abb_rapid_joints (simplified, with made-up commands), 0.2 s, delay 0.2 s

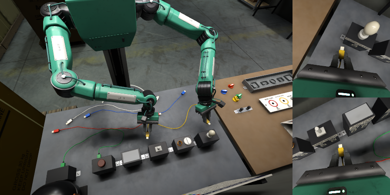R joints 76 -2 -105 74 48 -78 -76, 651 96 95, 51 -15 -85, -28 -96 0, 17. L joints 46 60 -62 93 45 -60 -127, 659 456 90, 48 13 -87, 26 -97 -1, 17. Torso joints 728. Base. Camera 921 24 831, -56 14 -82, 25 97 -1
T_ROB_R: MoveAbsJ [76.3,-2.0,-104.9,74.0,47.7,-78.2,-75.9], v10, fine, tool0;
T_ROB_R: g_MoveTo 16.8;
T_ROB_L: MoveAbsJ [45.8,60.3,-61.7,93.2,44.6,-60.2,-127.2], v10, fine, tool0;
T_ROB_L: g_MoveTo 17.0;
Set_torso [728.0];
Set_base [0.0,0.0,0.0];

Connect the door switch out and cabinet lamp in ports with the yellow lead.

T_ROB_R: MoveAbsJ [75.0,-0.7,-107.1,72.1,45.6,-66.5,-88.6], v150, fine, tool0;
T_ROB_R: g_MoveTo 0.0;
T_ROB_L: MoveAbsJ [46.2,57.0,-64.1,89.0,48.4,-53.4,-141.4], v150, fine, tool0;
T_ROB_L: g_MoveTo 0.0;
Set_base [0.1,0.0,0.0];
